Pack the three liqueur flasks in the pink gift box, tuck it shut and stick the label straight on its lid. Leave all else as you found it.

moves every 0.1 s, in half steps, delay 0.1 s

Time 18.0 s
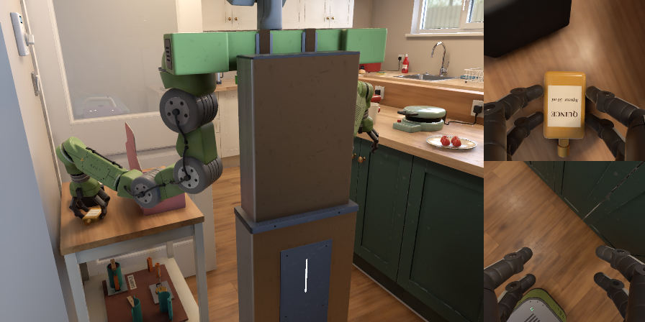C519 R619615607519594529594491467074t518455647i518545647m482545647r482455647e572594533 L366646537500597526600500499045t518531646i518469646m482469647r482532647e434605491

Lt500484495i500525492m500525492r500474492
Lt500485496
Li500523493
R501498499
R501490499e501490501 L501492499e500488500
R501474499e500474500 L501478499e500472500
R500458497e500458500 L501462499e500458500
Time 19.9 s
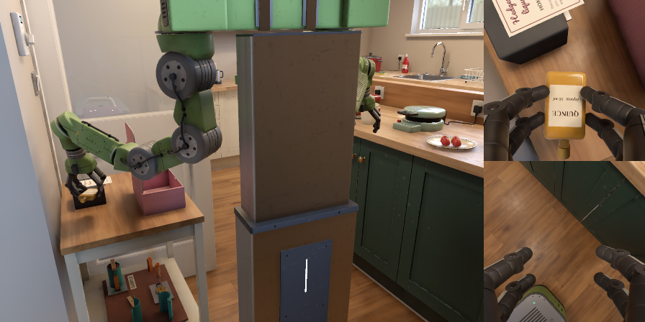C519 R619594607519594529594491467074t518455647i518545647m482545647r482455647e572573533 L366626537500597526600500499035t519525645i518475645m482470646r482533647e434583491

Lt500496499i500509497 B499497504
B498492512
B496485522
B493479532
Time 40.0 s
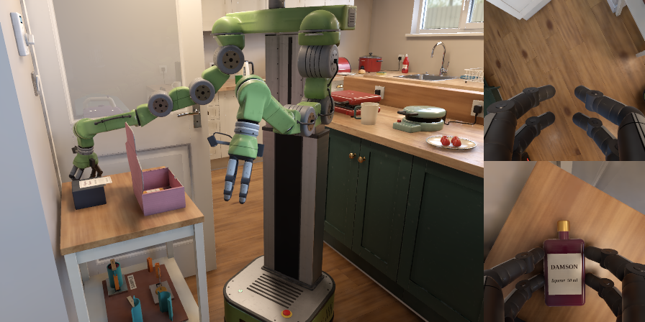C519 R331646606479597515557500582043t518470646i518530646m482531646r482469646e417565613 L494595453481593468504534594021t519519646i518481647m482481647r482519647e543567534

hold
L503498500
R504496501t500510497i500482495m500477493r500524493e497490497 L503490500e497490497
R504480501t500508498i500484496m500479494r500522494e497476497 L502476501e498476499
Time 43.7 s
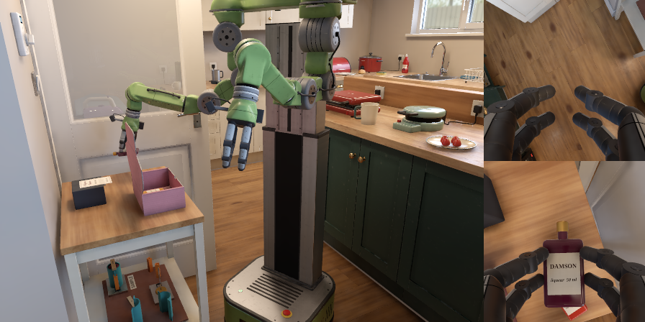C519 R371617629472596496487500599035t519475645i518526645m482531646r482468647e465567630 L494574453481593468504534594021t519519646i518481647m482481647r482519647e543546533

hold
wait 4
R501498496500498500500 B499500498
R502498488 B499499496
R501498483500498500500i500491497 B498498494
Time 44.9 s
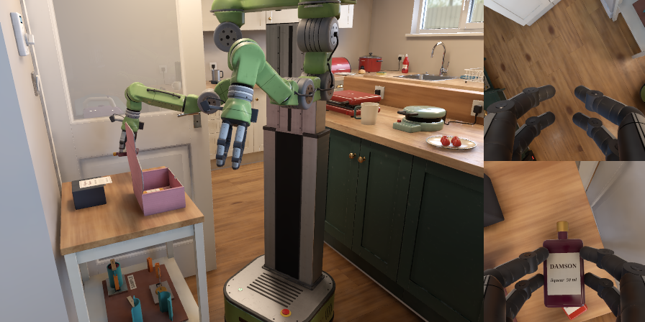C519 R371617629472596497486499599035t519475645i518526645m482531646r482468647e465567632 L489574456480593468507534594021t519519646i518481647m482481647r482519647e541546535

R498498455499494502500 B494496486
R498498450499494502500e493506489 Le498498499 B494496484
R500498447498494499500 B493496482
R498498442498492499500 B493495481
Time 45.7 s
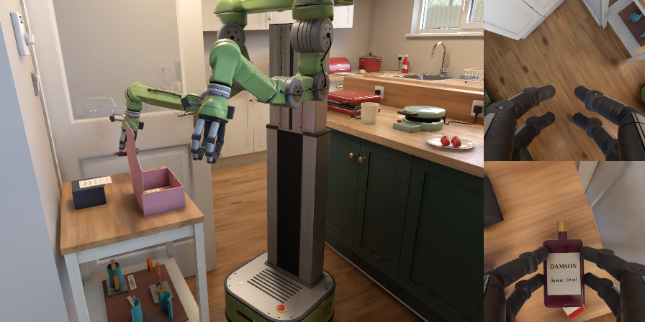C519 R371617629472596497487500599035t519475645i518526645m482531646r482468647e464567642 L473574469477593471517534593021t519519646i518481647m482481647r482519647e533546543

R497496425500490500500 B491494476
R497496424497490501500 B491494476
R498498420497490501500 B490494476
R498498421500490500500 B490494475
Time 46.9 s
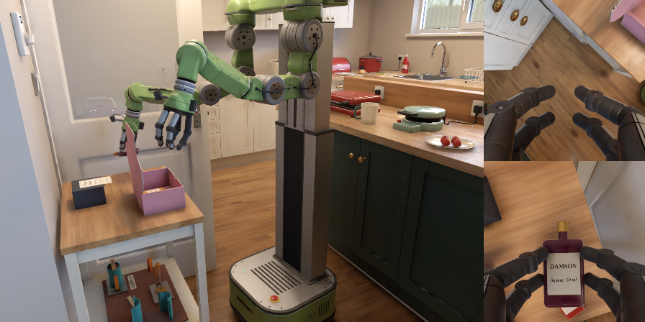C519 R371617630472596497487500599035t519475645i518526645m482531646r482468647e462562656 L446574500471593476537534587021t519519646i518481647m482481647r482519647e520546560

R500498436500492500500 B492495479
R498498438500492500500 B492495481
R498496442498492499500 B493495482
R500496448497492501500 B494495483
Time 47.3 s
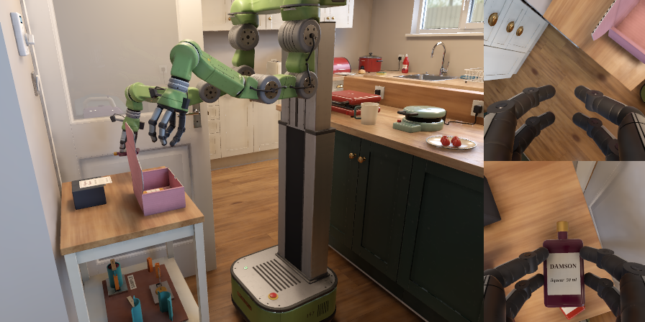C519 R371617630473596497487500599035t519475645i518526645m482531646r482468647e461560659 L440574510470593478542534585021t519519646i518481647m482481647r482519647e517546565

R499498454499494502500 B494496484
R499500458500494500500 B494497486
R500496463 B495497488
R502496468500496500500 B496497490
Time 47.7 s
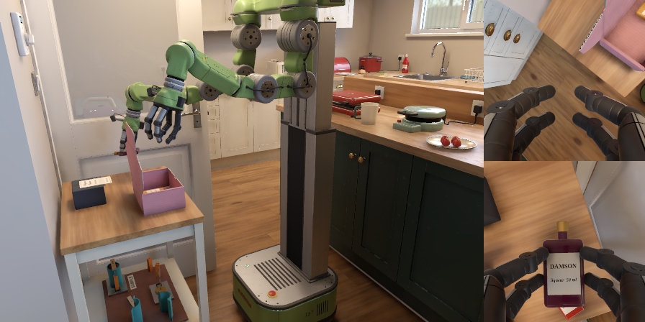C519 R371617631473596497488500599035t519475645i518526645m482531646r482468647e460558661 L436574517469593479545534583021t519519646i518481647m482481647r482519647e515546568

R501496473 B497498492
R501498480500498500500 B498498493
R501498486500498500500 B498499495
R500498492
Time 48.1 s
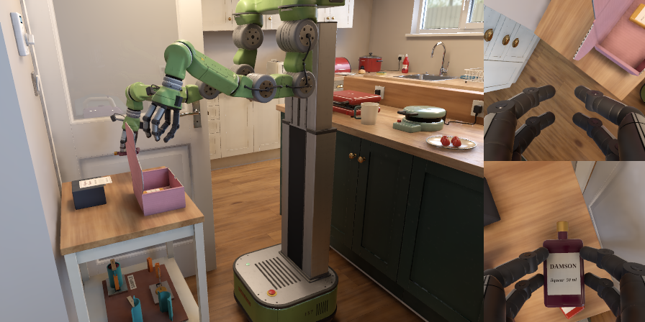C519 R371617631473596497488500599035t519475645i518526645m482531646r482468647e460557662 L433574520468593480547534582021t519519646i518481647m482481647r482519647e514546570

hold
hold
hold
hold
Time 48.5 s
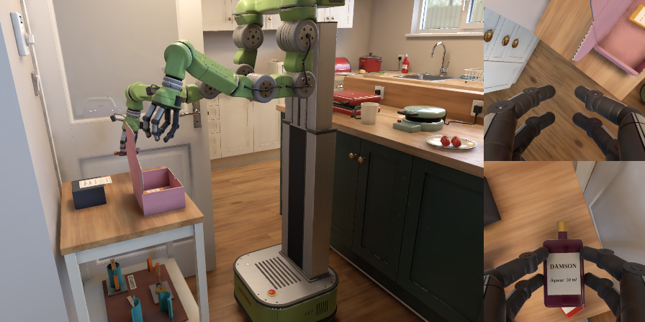C519 R371617630473596497488500599035t519475645i518526645m482531646r482468647e460557662 L434574520468593480547534582021t519519646i518481647m482481647r482519647e514546570

hold
R512496501500498500500
R523494497500494502500
R545490490500488502500
R566488482500484502500
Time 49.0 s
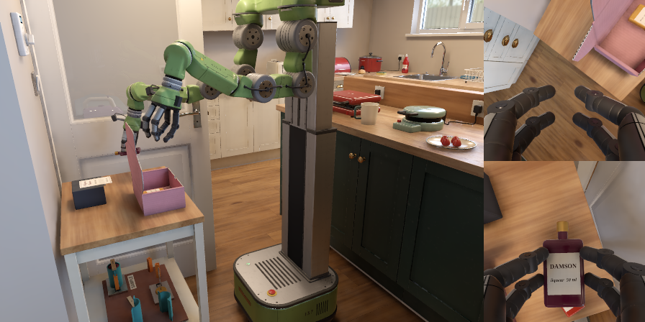C519 R374617630472596496485500599035t519475645i518526645m482531646r482468647e465559663 L434574520469593480547533582021t519519646i518481647m482481647r482519647e514546570

R582486465499482504500
R588488448499480504500
R585490431500480502500
R578494419500484500500
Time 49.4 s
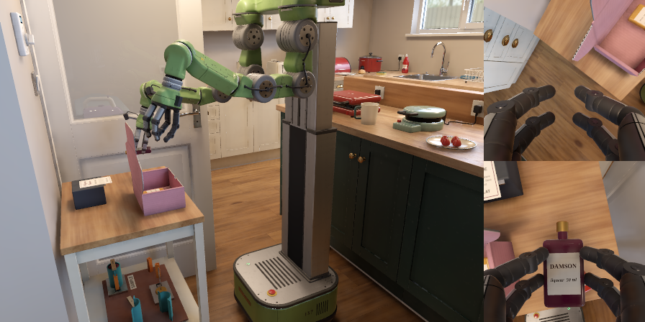C519 R391614621470595491471500596035t519475645i518526645m482531646r482468647e478562664 L434574520468593480547534582021t519519646i518481647m482481647r482519647e514546570

R568496411498486498500t500505498m501488498
R562498408498488498500
R557502404500492498500
R551502401500494498500
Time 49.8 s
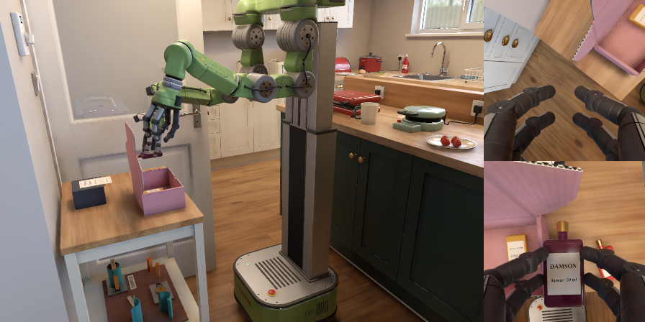C519 R405613602471595489463500593035t519475645i518526645m482531647r482468647e481562658 L434574520469593480547533582021t519519646i518481647m482481647r482519647e514546570

R548504400501494496500t500506498i501488496m501486497r501517496
R546506400499494496500m501485497
R542510399499496496500i501487496r501518496
R537516402501498496500e485482433 Le498498500
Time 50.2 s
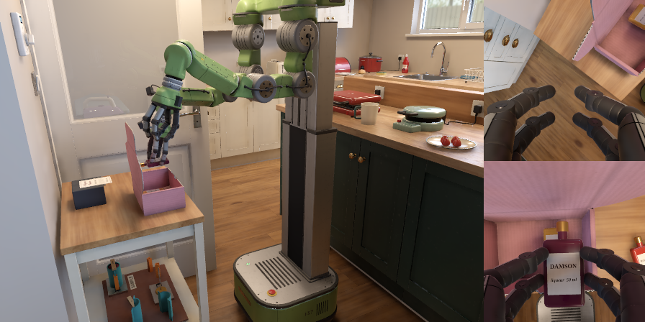C519 R414615581474596489459500591035t519475645i518526645m482531647r482468647e480557646 L434574520468593480547534582021t519519646i518481647m482481647r482519647e514546570

R527524416501498496500
R519528437
R508522463
R503518486
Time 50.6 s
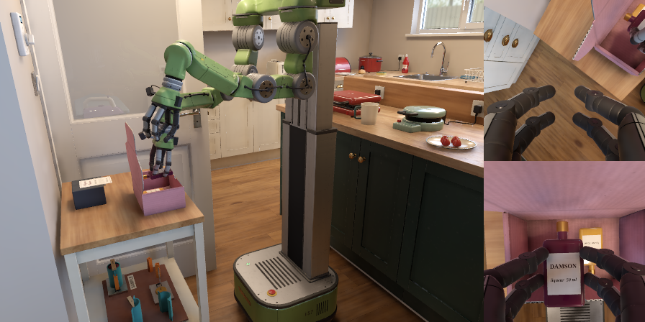C519 R420621564476597490458499591035t519475645i518526645m482530647r482468647e477554635 L434574520468593480547534582021t519519646i518481647m482481647r482519647e514546570

R500508500498500500500
hold
hold
hold
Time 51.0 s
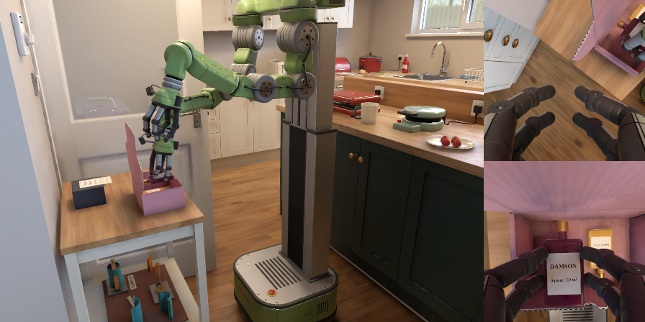C519 R420622563476597490458500591035t519475645i518526645m482530647r482468647e477554634 L434574520468593480547534582021t519519646i518481647m482481647r482519647e514546570

hold
hold
R499500504
R499498506
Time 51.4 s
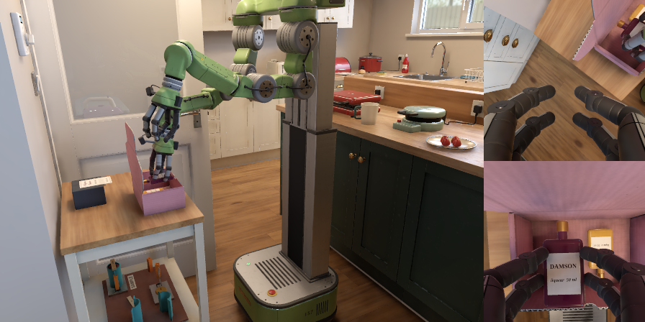C519 R419623563476597489458500591035t519475645i518526645m482530647r482468647e477555634 L434574520468593480547533582021t519519646i518481647m482481647r482519647e514546570

hold
hold
hold
R502514502e495490495
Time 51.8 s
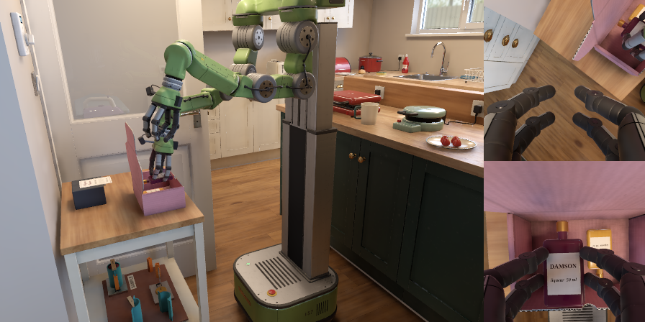C519 R419623563476597489458500591035t519475645i518526645m482530647r482468647e477555634 L434574520468593480547533582021t519519646i518481647m482481647r482519647e514546570

R502532502e493496494 Le498494500
R502550502
R502562500498498500500
R502562500
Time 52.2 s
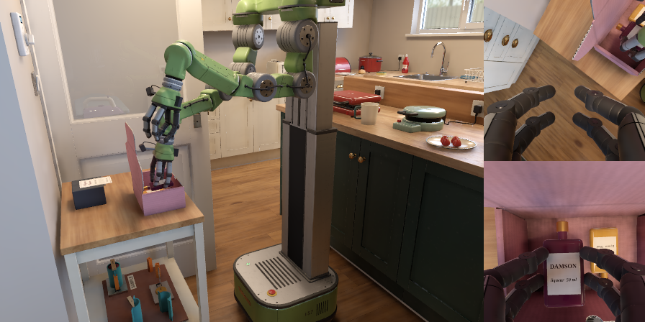C519 R419633563477597489458500591035t519475645i518526645m482530647r482468647e476555633 L434574520468593480547533582021t519519646i518481647m482481647r482519647e515545570

R502556502t500505499i501490497m501489498r501513498
R502546502t500502499i500497499m500496499r500505499
R502536502t500499500i500501500m500501500r500499500
R502524502t500498500i500502500m500501500r500499500
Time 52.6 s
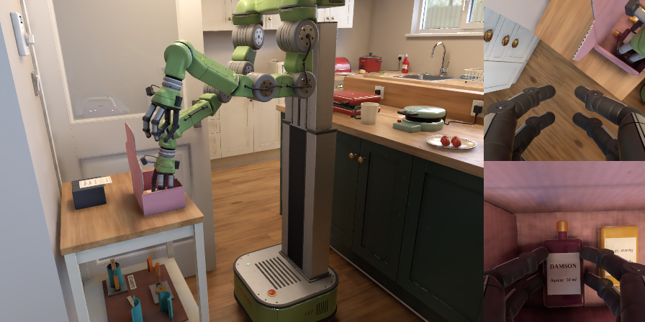C519 R419644563477597489458500591035t519475645i518526645m482531647r482467647e474557631 L434574520468593480547534582021t519519646i518481647m482481647r482519647e515545571

R502514502t500497500i500502500m500502500r500498500
Rt500497500i500503500m500502500r500498500
Rt500492501i500509501m500506500r500494500
Rt500487502i500514502m500507500r500494500
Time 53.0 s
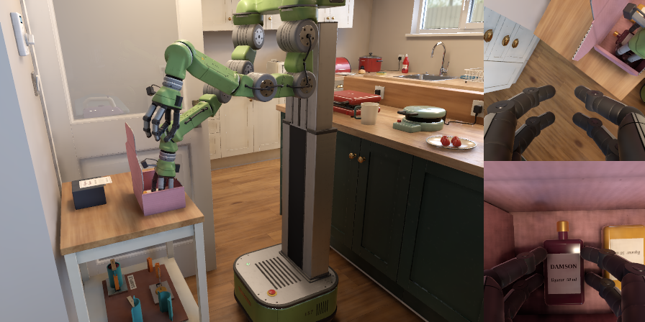C519 R419645563476596488457500591040t519471645i518527644m482534647r482464647e474557630 L434574520468593480547534582021t519519646i518481647m482481647r482519647e514545570

Rt500486502i500516502m500505500r500496500
Rt500489501i500509501r500499500
R501492504t500498500i500502500m500502500
R503484505t500502500i500498500
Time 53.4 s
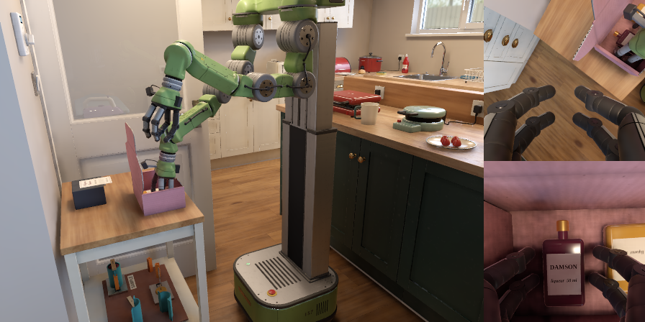C519 R419645563477597489457500591068t519457647i518541647m482538647r482460647e474557630 L434574520468593480547533582021t519519646i518481647m482481647r482519647e514545570

R503470505t500504500
R503456503
R505440505
R508426510
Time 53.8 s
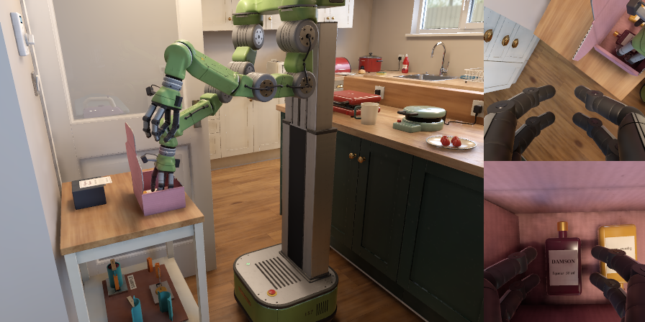C519 R420637563477597488457501590062t519461647i518540647m482539647r482460647e476556633 L434574520468593480547533582021t519519646i518481647m482481647r482519647e514545570

R507414522500500502500m500499500
R504408538499498504500
R494418560499496506500e520508554
R483438582499494506500e517516561
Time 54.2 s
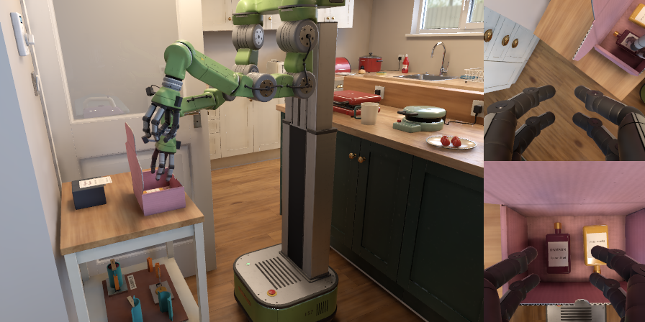C519 R420619570474596486456501590062t519461647i518539647m482539647r482460647e481557643 L434574520468593480547533582021t519519646i518481647m482481647r482519647e514545570

R474462597499492504500e514520565
R467478601500490502500t500499500i500501500m500501500r500499500
R462490604500490500500t500494500i500506500m500506500r500495500
R460498604502490500500
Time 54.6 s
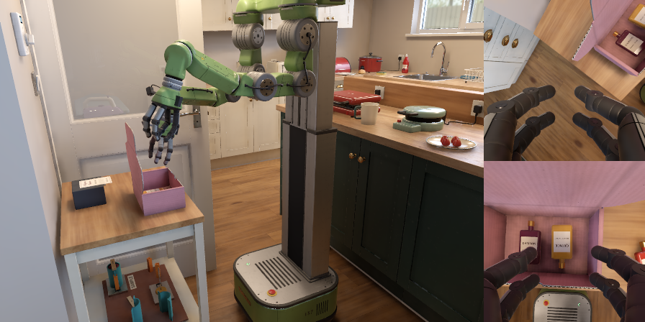C519 R413613590473595483450501587064t519460647i518540647m482540647r482459647e484561657 L434574520468593480547533582021t519519646i518481647m482481647r482519647e515545570

R462504604502488498500
R462508604502488498500i500502500
R460516602503488497500r500499500
R461522598505486497500
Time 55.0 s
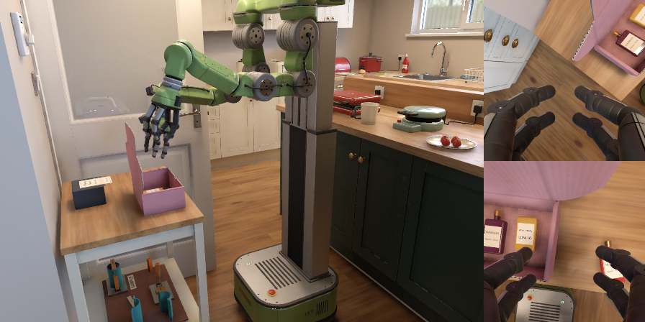C519 R405615612476595482442501582073t519455647i518545647m482544647r482456647e484563666 L434574520468593480547533582021t519519646i518481647m482481647r482519647e515545571

R462532594505486497500
R465544588505486497500
R474554570503490497500
R483556547502494498500
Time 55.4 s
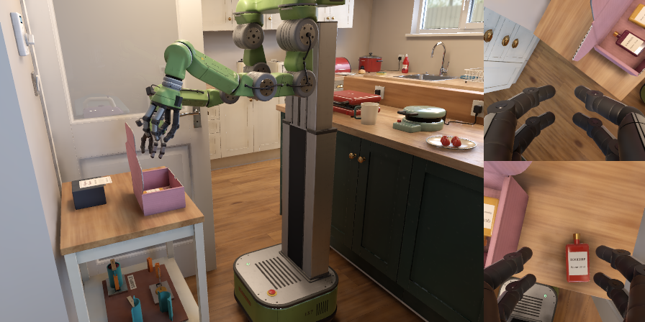C519 R397624630481596482435501576073t519455647i518545647m482544647r482456647e481565670 L434574520468593480547534582021t519519646i518481647m482481647r482519647e515545571

R490546524502496500500
R498530510
R501512504
R503504503
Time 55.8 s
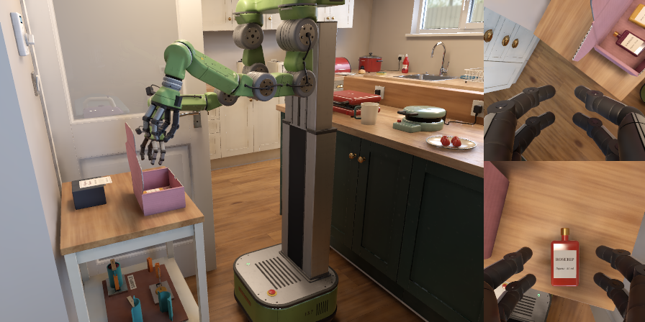C519 R396631633481597483433500574073t519455647i518545647m482544647r482456647e480567671 L434574520468593480547534582021t519519646i518481647m482481647r482519647e515545571

R502500500
hold
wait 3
R502498498
hold
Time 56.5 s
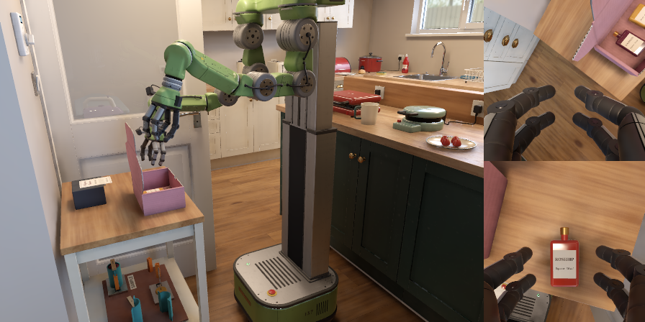C519 R396632633481597483433500575073t519455647i518545647m482544647r482456647e480567671 L434574520468593480547534582021t519519646i518481647m482481647r482519647e515545571

hold
R504506501
R504518501500502500500
R504530501
